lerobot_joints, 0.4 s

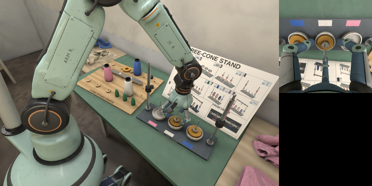R joints 42 21 114 11 38 -105, 309 -297 859, 0 0 -100, 57 82 0, 68, tips 0 -42 146, 37 21 147, -37 21 147. Torso joints 210. Base. Camera -157 -409 1397, 62 42 -66, 55 -84 -1
{"j1.pos": 41.9, "j2.pos": 21.3, "j3.pos": 113.7, "j4.pos": 11.2, "j5.pos": 37.6, "j6.pos": -105.4, "grip.pos": 48, "thumb_x.pos": 0.0, "thumb_y.pos": -41.9, "thumb_z.pos": 146.5, "index_x.pos": 36.6, "index_y.pos": 21.4, "index_z.pos": 146.8, "middle_x.pos": -36.8, "middle_y.pos": 20.9, "middle_z.pos": 146.9, "t1.pos": 209.6, "forward.pos": 0.0, "left.pos": 0.0, "turn_left.pos": 0.0}

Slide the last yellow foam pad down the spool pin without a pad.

{"j1.pos": 35.5, "j2.pos": 17.8, "j3.pos": 104.5, "j4.pos": 7.7, "j5.pos": 49.7, "j6.pos": -89.1, "grip.pos": 48, "thumb_x.pos": 0.0, "thumb_y.pos": -41.5, "thumb_z.pos": 146.6, "index_x.pos": 36.9, "index_y.pos": 21.1, "index_z.pos": 146.9, "middle_x.pos": -37.1, "middle_y.pos": 21.0, "middle_z.pos": 146.5, "t1.pos": 209.6, "forward.pos": -0.1, "left.pos": -0.1, "turn_left.pos": 0.0}
